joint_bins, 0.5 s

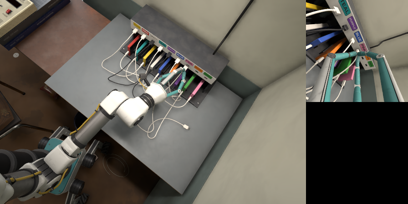R joints -3 -5 24 110 -5 -28 55, 580 -512 147, 88 -42 -21, -23 -78 58, 1, tips 0 -8 199, 5 4 198, -5 4 199. Torso joints 464. Base. Camera 180 -464 841, 32 3 -95, 33 -94 8

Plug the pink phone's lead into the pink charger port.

128 128 128 128 129 128 128 20 128 128 128 128 128 128 128 128 128 128 128 128 128
